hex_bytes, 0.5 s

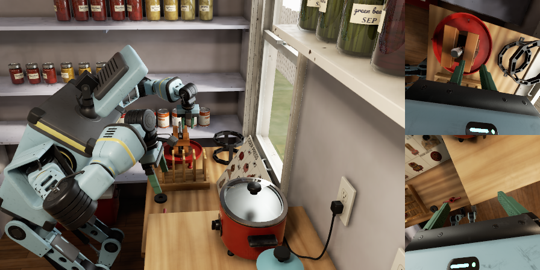R -126 635 924, 26 97 -2, -8 0 -100, 110. L -69 787 1625, -3 98 20, 99 1 12, 34. Base. Camera 1004, 0 46 89, 100 -1 0

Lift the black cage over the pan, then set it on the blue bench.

800800800800800800000865CB78327E52A1600A21800800800
